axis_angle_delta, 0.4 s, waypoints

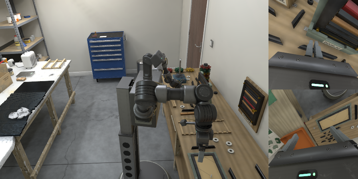R 380 -536 1279, 0 0 -100, 0 100 0, 110. L 374 691 859, 77 19 -61, 35 -92 16, 6. Base. Camera 268 -1260 2001, -21 84 -49, 97 22 -5

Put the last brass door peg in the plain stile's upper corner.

right position: -0.1 -0.2 0.0
left position: -2.9 -0.9 1.1; rotation: -0.73 0.41 0.54 16.7; gripper: 1.4
base: 0.0 0.0 0.0
